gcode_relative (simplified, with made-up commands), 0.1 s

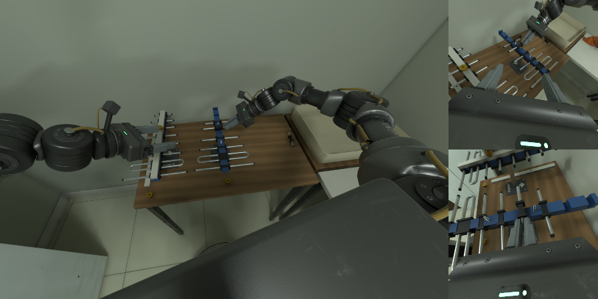R 609 -223 169, 18 78 -60, 98 -22 2, 6. L 489 36 320, 36 -77 -53, -90 -43 0, 80. Base. Head -21 53. Camera 120 -26 684, 57 -21 -80, -35 -94 0

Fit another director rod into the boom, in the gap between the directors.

T1 G91 G1 X-0.3 Y0.1 Z-2.6 A0.0 B0.0 C0.0 S0.2
